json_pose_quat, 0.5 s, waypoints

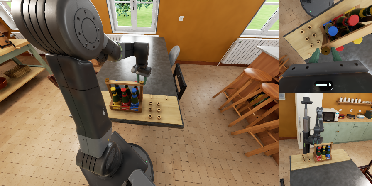R 201 -449 307, 0 0 -100, 97 24 0, 40. Base. Head -49 48. Camera -118 -61 745, 44 -50 -74, -75 -66 0
{"arm": {"position": [0.201, -0.449, 0.307], "rotation": [0.002, 0.618, 0.786, -0.001], "gripper": 0.040}, "base": [0.000, 0.000, 0.000], "head": [-0.853, 0.838]}

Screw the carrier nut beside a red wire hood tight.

{"arm": {"gripper": 0.017}, "head": [-0.850, 0.837]}
